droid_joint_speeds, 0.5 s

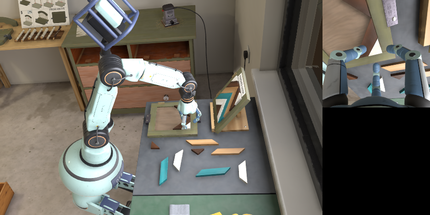R joints -32 5 107 -4 59 67, 370 222 58, -7 4 -100, 83 -55 -7, 52, tips 0 -34 147, 30 17 147, -30 17 147. Torso joints 22. Base. Camera 767 -947 1226, -31 69 -65, 94 32 -11

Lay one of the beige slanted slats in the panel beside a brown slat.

[0.40, 0.26, -0.49, 0.04, 0.15, 0.26, 0.63, 0.000, 0.000, 0.000, 0.000, 0.000, 0.000, 0.000, 0.000, 0.000, 0.000, 0.000, 0.000, 0.000]
